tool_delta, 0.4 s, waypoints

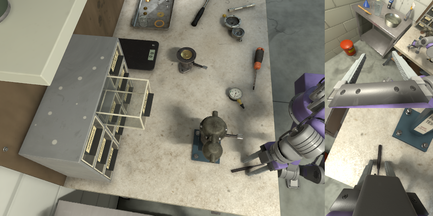R 259 820 177, -39 92 -8, -20 0 98, 35. L 746 481 -41, -72 62 -31, -55 -24 80, 80. Camera 836, -5 89 45, 100 5 0

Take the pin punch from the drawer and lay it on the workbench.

R514495473
